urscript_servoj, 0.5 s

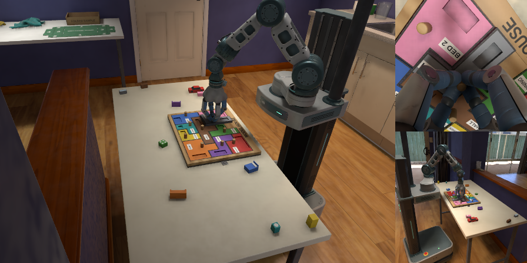R joints -64 111 33 114 0 33 -125, 378 -110 50, 0 1 -100, 21 98 1, 7, tips 0 -12 157, 13 0 157, 0 14 157, -13 0 157. Torso joints 579. Base. Camera 991 852 729, -40 -73 -56, -88 47 3
servoj([-1.1160, 1.9358, 0.5694, 1.9964, -0.0083, 0.5792, -2.1776])
rq_move(243)
set_thumb([0.000, -0.012, 0.157])
set_index([0.013, 0.000, 0.157])
set_middle([0.000, 0.014, 0.157])
set_ring([-0.013, 0.000, 0.157])
set_torso([0.579])
set_base([0.000, 0.000, 0.0000])

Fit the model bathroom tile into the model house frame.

servoj([-1.1433, 1.9592, 0.6191, 1.9613, -0.0097, 0.5737, -2.1733])
rq_move(255)
set_thumb([0.000, 0.006, 0.146])
set_index([-0.018, 0.001, 0.135])
set_middle([0.000, -0.016, 0.135])
set_ring([0.018, 0.001, 0.134])
set_base([0.000, 0.000, 0.0002])
